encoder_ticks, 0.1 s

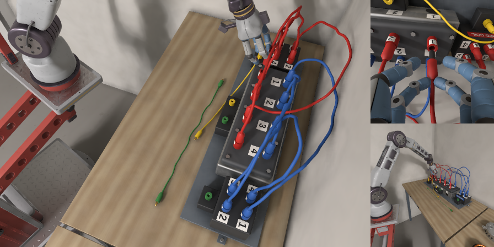R joints 55 28 92 -10 31 -73, 687 -592 211, 22 -46 -86, 90 43 0, 33, tips 18 -25 146, 18 24 147, -18 10 144, -18 -10 144. Torso joints 361. Base. Camera 30 -827 852, 41 34 -85, 64 -77 1
2674,2366,3089,1937,2396,1216,33,18,-25,146,18,24,147,-18,10,144,-18,-10,144,361,0,0,2048

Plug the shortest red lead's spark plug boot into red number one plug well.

2674,2372,3098,1932,2382,1221,33,18,-25,146,18,25,147,-18,-9,134,-18,9,134,361,0,0,2048
